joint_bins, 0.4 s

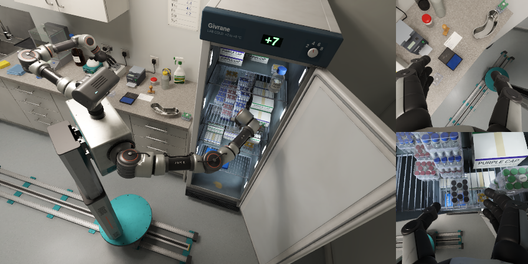R joints 79 32 -61 48 -97 66 -117, 824 -253 266, 50 36 -79, 59 -81 0, 85, tips 0 -52 145, 23 50 147, 0 50 147, -23 50 147. L joints 63 127 -62 108 -56 65 -127, 337 593 356, 47 -16 -87, -31 -95 0, 118, tips 0 68 145, 23 -67 147, 0 -67 146, -23 -67 146. Torso joints 819. Base. Camera -76 -822 1242, 46 49 -74, 79 -60 9

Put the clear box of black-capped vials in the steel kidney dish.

125 117 128 111 128 122 118 149 128 132 127 128 124 128 128 124 128 128 124 128 128 128 128 128 128 128 128 238 128 128 128 128 128 128 128 128 128 128 128 128 128 128 128 128
